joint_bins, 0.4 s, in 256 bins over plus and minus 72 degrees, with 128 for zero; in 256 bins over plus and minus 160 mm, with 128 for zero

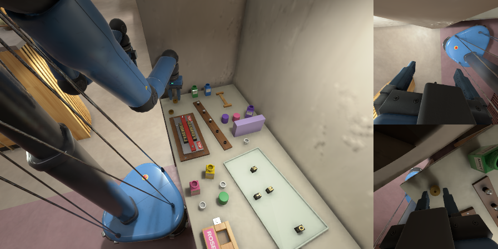R joints -44 20 70 0 -90 -6, 424 111 40, 0 0 -100, 76 -65 0, 35. L joints 27 -15 130 0 -113 -62, 300 330 142, 1 1 -100, -56 -83 -1, 94. Torso joints 845. Base. Camera 91 -536 629, 34 57 -75, 82 -57 -6

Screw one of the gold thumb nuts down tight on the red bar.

128 128 126 128 130 128 95 128 128 128 128 128 128 255 128 128 128 128
